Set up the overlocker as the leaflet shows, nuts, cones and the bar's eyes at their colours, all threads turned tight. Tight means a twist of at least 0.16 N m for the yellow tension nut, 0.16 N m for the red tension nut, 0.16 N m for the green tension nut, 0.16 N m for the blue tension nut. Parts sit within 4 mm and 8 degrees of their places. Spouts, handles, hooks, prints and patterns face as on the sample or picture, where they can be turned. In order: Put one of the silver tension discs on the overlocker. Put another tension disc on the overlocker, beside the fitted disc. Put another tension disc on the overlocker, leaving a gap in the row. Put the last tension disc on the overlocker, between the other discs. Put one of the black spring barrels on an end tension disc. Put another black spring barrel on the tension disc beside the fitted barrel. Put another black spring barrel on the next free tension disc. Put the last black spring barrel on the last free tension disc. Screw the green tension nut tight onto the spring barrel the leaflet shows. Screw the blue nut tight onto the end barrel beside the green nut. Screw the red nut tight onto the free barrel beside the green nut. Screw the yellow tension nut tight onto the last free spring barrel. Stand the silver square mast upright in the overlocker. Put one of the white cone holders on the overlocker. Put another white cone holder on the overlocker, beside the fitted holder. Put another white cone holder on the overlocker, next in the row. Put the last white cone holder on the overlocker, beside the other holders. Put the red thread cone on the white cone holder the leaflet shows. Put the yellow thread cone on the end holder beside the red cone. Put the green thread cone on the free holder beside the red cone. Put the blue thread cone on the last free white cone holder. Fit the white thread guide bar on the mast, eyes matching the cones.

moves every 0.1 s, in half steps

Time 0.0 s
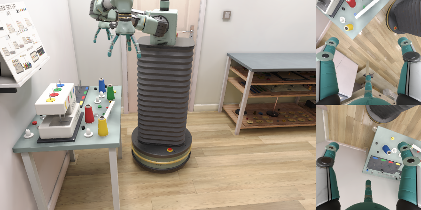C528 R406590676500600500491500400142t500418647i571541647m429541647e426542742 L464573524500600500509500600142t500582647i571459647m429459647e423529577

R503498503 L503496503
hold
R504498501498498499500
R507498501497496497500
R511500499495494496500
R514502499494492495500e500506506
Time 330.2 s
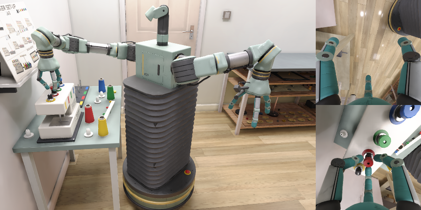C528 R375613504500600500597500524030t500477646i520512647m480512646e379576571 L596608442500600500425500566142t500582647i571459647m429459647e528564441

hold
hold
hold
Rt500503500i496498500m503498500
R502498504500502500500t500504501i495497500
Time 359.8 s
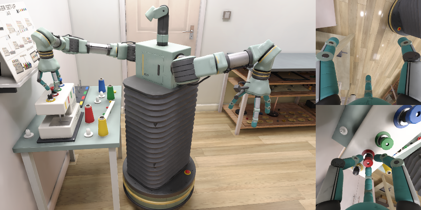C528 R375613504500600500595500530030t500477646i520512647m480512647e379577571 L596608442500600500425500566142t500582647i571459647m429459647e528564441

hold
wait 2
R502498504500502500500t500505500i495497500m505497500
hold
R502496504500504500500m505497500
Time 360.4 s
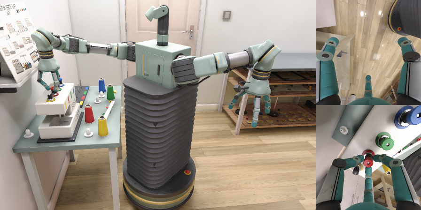C528 R375613504500600500595500531024t500480647i518510647m483510647e379577571 L596608442500600500425500566142t500582647i571459647m429459647e528564441

R500496502500512500500t500500501i495497500m501499500
R500498502500548500500t500499500i495497500m501499499
R500498502500588500500t500502499i498499499m503498498
R500498504500622502500t500513494i486493491m516490491
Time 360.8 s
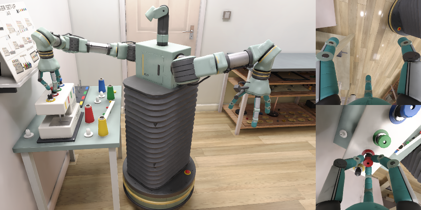C528 R375613504500600500600500510022t500480647i515508648m483510647e379574572 L596608442500600500425500566142t500582647i571459647m429459647e528564441

R500498502500636500500t500520490i477488484m525485485
R500498502500640500500t500523487i473485480m529483480
R500496504500642500500t500522488i473485481
R500496504500642500500t500524486i470483477m530482477
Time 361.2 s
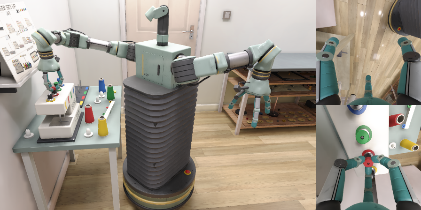C528 R375614504500600500578500437018t500483646i515508646m485508646e381567573 L596608442500600500425500566142t500582647i571459647m429459647e528564441

R502496504500642500500t500526484i467482474m533481474e510466500
R502496504498640500500t500527483i466481472m534480472
R502496504498640500500m534480473
R502496504500640500500
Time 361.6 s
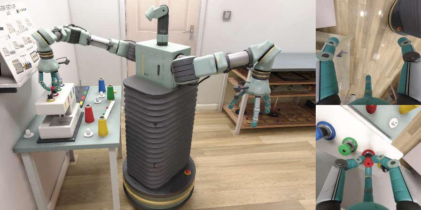C528 R375614504500600500510500400017t500483645i515508646m486509646e382561575 L595608442500600500425500566142t500582647i571459647m429459647e528564441

R502496504500642500500
R502496504500642500500
R502496502500642500500
R502496502500642500500t500525486i465486475m528478477e518470490
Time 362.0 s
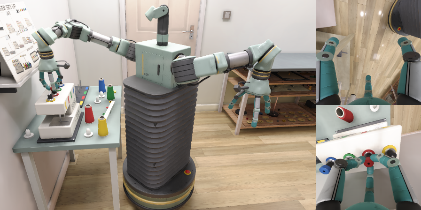C528 R375614504500600500435500424017t500484645i518502646m491513645e385554575 L596608442500600500425500566142t500582647i571459647m429459647e528564441

R502494502500642500500t500525485i462490473m525474476e510486492
R504494500498642500500t500526484i458493471m522471476e504498492
R502494498498636500500i457495471m520469476e504498492
R502494498498612502500t501525484i457496471m520468475e502500492
